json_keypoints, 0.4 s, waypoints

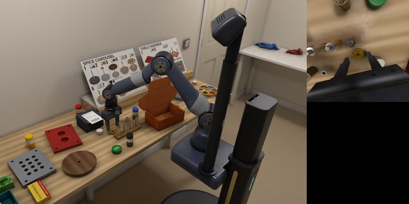R 506 281 45, -3 -1 -100, -4 100 -1, 56. Base. Camera -453 969 902, 59 -63 -50, -71 -70 5
{"arm": {"points": [510.0, 281.7, 164.8, 508.1, 242.9, 45.2, 504.8, 318.4, 44.6]}, "base": [0.0, 0.0, 0.000]}

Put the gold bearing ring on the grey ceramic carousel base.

{"arm": {"points": [511.7, 281.4, 133.9, 508.4, 242.5, 14.3, 505.2, 318.0, 13.7]}, "base": [0.0, 0.1, 0.000]}
